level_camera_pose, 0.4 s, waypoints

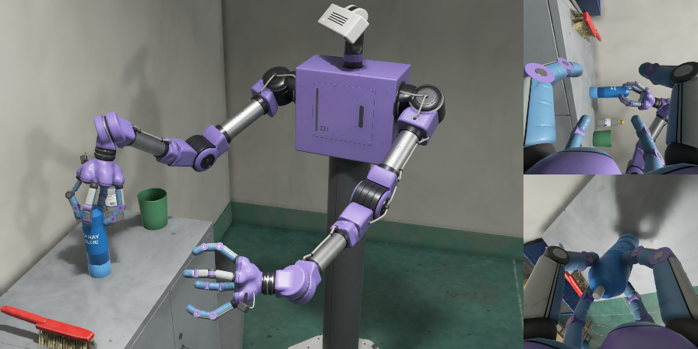R -509 895 1562, -25 94 -24, 97 24 -8, 62, tips 0 -41 178, 41 0 178, 0 41 178, -41 0 178. L -192 963 1338, -99 0 10, -7 -73 -68, 129, tips 0 75 179, 74 0 178, 0 -74 178, -74 -1 178. Camera 1089, -1 44 90, 100 2 0
R373724641475594476597524492062t500500500i500500500m500500500r500500500 L452741585401500510493427432129t500500500i500500500m500500500r500500500

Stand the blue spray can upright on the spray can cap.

R373724641475594477597523492070t500495500i505500500m500505500r495500500 L452741585401500510493427432130t500500499
